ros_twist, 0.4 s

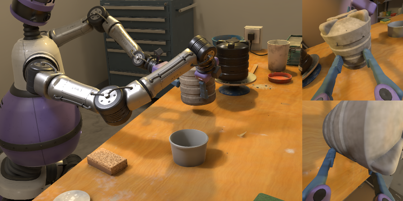R 622 -410 126, 40 51 -77, 70 37 61, 86. L 560 -288 113, 50 -84 -23, -86 -51 0, 55. Camera 79 -1527 577, 25 89 -38, 95 -30 -6

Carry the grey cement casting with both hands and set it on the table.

right_twist: {linear: {x: -0.106, y: 0.037, z: -0.051}, angular: {x: 0.00, y: 0.00, z: 0.00}}
right_gripper: {position: 0.085}
left_twist: {linear: {x: -0.106, y: 0.038, z: -0.051}, angular: {x: 0.00, y: 0.00, z: 0.00}}
left_gripper: {position: 0.054}
